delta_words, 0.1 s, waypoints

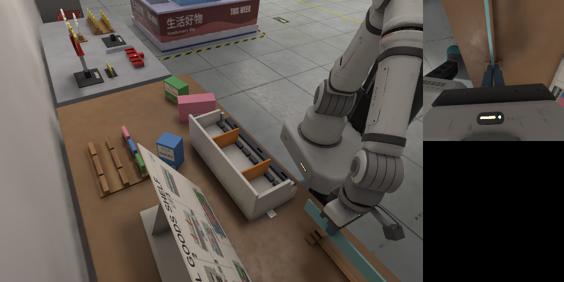R 311 579 301, 0 100 0, -89 0 -46, 4. Base. Camera 665, 1 69 72, 100 -2 0

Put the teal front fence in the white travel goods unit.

R left 10 up 42 away 10 tipaway 0 close 4 B501500500
